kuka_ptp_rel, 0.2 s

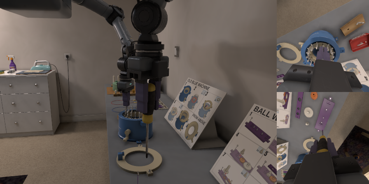R joints 98 66 -126 130 -65 -15 -153, 313 -313 322, 0 0 -100, -84 -54 0, 30. L joints 72 45 -124 108 -47 -26 -67, 320 246 164, 1 0 -100, 55 83 0, 3. Torso joints 743. Base. Camera 207 -793 473, 16 96 -23, 99 -17 1

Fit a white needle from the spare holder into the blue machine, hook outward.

R: GRIP(0.0)
L: PTP_REL {A1 -0.48, A2 -0.32, A3 -0.05, A4 -0.50, A5 0.43, A6 -0.13, A7 -0.20}
L: GRIP(0.0)
